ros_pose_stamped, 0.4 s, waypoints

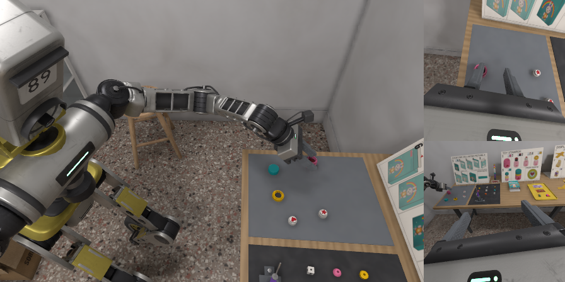R 260 -324 286, 89 34 -29, 39 -91 13, 110. L 628 311 64, 72 11 -69, 15 -99 0, 42. Base. Camera 568 -222 691, -29 60 -74, 93 37 -6
right_pose: {position: {x: 0.2597, y: -0.3243, z: 0.2861}, orientation: {x: -0.778, y: -0.200, z: -0.592, w: 0.067}}
right_gripper: {position: 0.1100}
left_pose: {position: {x: 0.6277, y: 0.3115, z: 0.0639}, orientation: {x: -0.915, y: -0.070, z: -0.395, w: 0.031}}
left_gripper: {position: 0.0419}
base: {forward: 0.0000, left: 0.0000, turn_left: 0.000}

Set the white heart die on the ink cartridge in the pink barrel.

right_pose: {position: {x: 0.2600, y: -0.3245, z: 0.2860}, orientation: {x: -0.778, y: -0.200, z: -0.592, w: 0.067}}
left_pose: {position: {x: 0.6147, y: 0.1546, z: 0.0513}, orientation: {x: -0.922, y: 0.054, z: -0.384, w: -0.024}}
